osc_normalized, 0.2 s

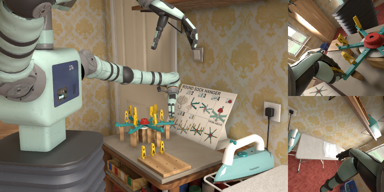R 453 -146 538, 0 0 -100, 100 0 0, 81, tips 13 -10 103, 18 89 104, 3 90 105. L 358 594 147, 0 0 -100, -14 99 0, 7, tips 14 -29 104, 17 -49 105, 4 -48 105. Base. Camera 534 -905 567, -20 96 -20, 98 20 -3

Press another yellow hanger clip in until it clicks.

[0.002, 0.001, 0.000, 0.000, 0.000, 0.000, -1.00, 0.000, 0.000, 0.000, 0.000, 0.000, 0.000, 0.000, 0.000, 0.000, -0.002, 0.010, -0.003, -0.004, 0.001, 0.028, 1.00, 0.000, 0.000, 0.000, 0.000, 0.000, 0.000, 0.000, 0.000, 0.000, 0.000, 0.000, 0.000]
